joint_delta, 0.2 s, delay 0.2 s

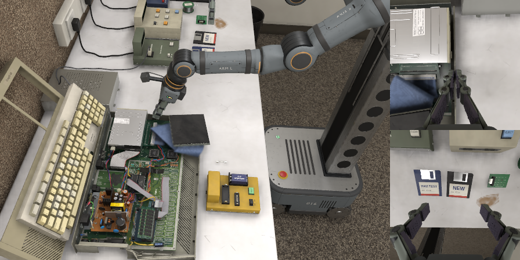R joints 24 0 89 0 -113 0, 531 -215 119, 0 0 -100, 0 -100 0, 106. L joints 41 5 45 4 -64 -3, 698 265 43, 38 1 -93, 1 -100 -1, 3. Torso joints 726. Camera 566 1093 926, 0 -65 -76, -100 -4 4

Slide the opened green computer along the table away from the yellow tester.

R500501499502500500500 L500503500512499493497
